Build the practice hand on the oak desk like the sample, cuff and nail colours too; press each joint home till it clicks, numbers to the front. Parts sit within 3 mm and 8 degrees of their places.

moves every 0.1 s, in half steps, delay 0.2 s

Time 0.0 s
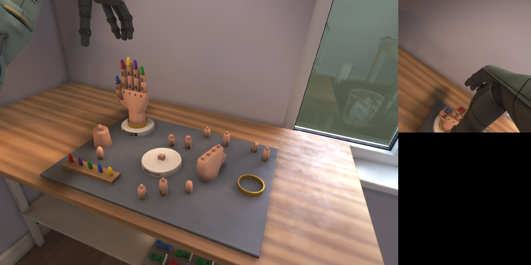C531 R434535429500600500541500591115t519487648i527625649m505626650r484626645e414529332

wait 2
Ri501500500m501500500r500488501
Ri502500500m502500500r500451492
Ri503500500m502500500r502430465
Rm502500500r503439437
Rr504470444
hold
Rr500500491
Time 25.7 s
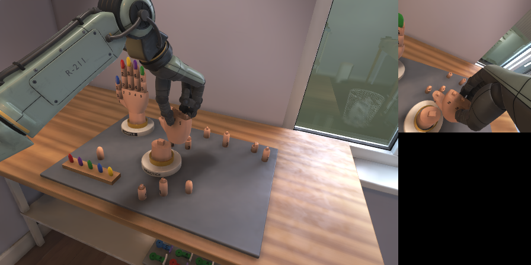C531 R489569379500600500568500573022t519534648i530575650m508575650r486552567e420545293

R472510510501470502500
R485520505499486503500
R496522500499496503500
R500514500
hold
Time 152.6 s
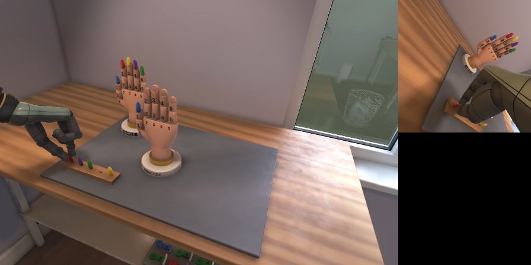C531 R419599376534593490551491586000t519546649i522565650m508552585r487549576e394561269

R500492500
R500494500
hold
hold
hold
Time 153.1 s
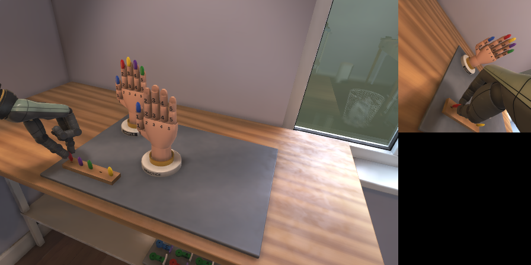C531 R419597376534593490551491586000t519546649i522565650m508552585r487549576e394561269

R500486500
R504468500
R520446500
R539426500
R566410501
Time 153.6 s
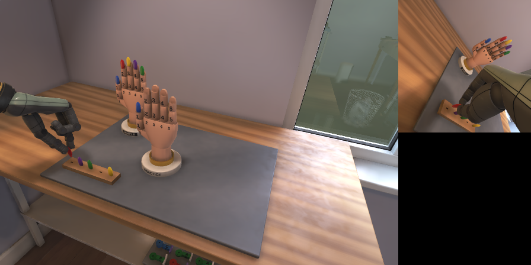C531 R420592376534593490551491586000t519546649i522565650m508552585r487549576e394561270

R585404500498502501500
R595404502
R599406502499502498500
R602408503
R600412504499500498500
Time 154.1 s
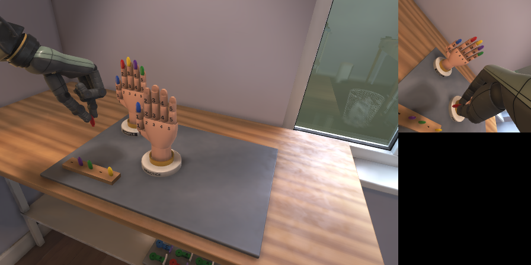C531 R441566376533594489551491585000t519546649i522565650m508552585r487549576e398559280

R590426506
R577442510
R553466516
R532490523
R520506526
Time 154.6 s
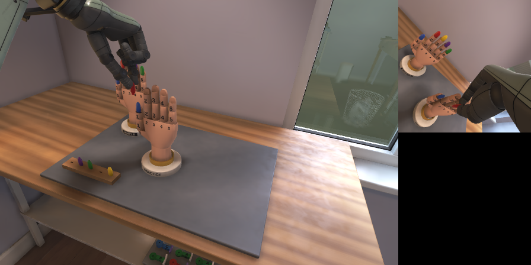C531 R466546378534594489551492585000t519546649i522565650m508552585r487549576e410552296

R511512526
R506510519
R504506514
R501504506
hold
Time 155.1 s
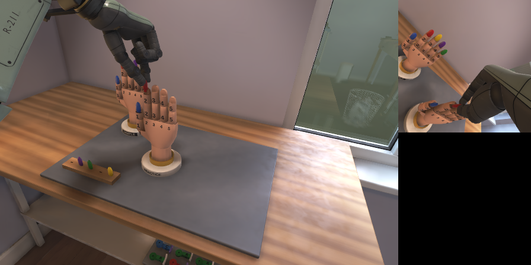C531 R470547384534593489551492585000t519546649i522565650m508552585r487549576e413550301

hold
hold
R502500499
R504502498
R502506499
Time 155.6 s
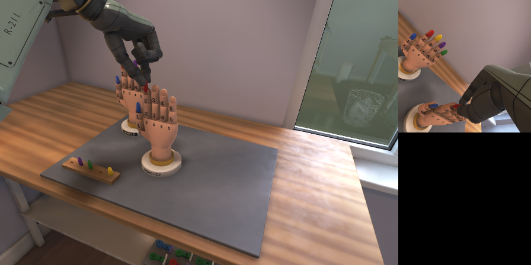C531 R470548384534593489551491585000t519546649i522565650m508552585r487549576e413550301

R500508500
R500506500
hold
hold
hold
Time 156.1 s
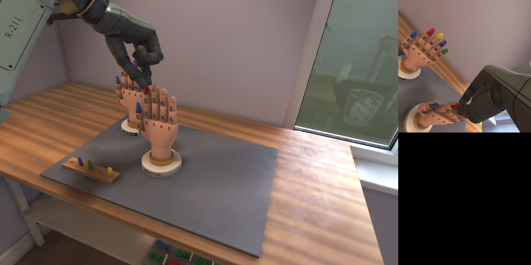C531 R471549384534593489551491585000t519546649i522565650m508552585r487549576e413550300

R500500500
R500504500
R500506500
hold
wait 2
Rt500501500i500499500
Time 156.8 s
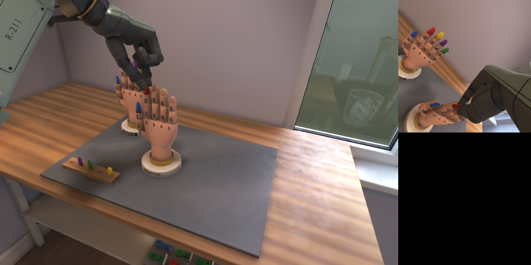C531 R471550384534593489551491585000t519546649i522565650m508552585r487549576e413550300

Rt500501500i500499500
Rt500499500i500501500
hold
Rt500498500i500502500
hold
Rt500495500i499505500
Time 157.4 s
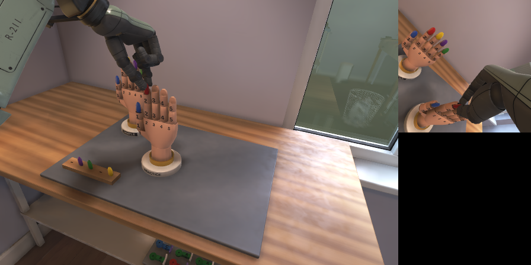C531 R471550384534593489551491585000t519545649i522566651m508552585r487549576e413550300

Ri499506500m500500502r500500502
Rm500500503r500500503
hold
Rm500500502r500500502
hold
